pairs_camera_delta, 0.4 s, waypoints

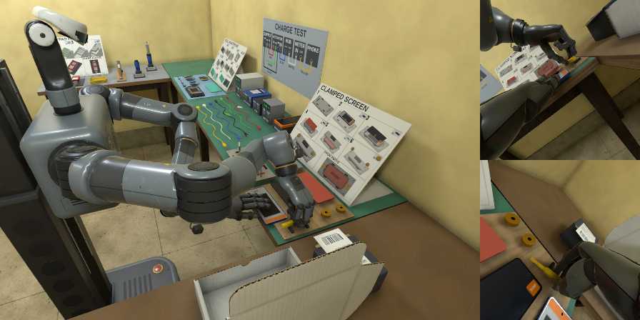R 164 170 780, -10 87 48, 56 45 -69, 6, tips 17 36 123, 25 59 124, 6 58 124, -13 40 65. L 3 202 850, 33 71 62, -87 49 -9, 31, tips 57 -103 74, 34 -146 90, 6 -154 100, -22 -145 96. Base. Camera 1398, 0 -84 -55

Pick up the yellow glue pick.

R: position x=+5 y=-5 z=-9 rotation rx=+1.2 ry=+4.9 rz=+0.9 grip=-6 thumb thumb_x=+5 thumb_y=+36 thumb_z=-19 index index_x=-2 index_y=-19 index_z=-8 middle middle_x=+0 middle_y=-18 middle_z=-9 ring ring_x=+0 ring_y=+0 ring_z=-4 | L: position x=+0 y=+4 z=+3 rotation rx=-0.7 ry=-0.9 rz=+1.3 grip=-16 thumb thumb_x=+0 thumb_y=+0 thumb_z=+0 index index_x=+0 index_y=+4 index_z=+6 middle middle_x=+0 middle_y=+9 middle_z=+10 ring ring_x=+0 ring_y=+2 ring_z=+2
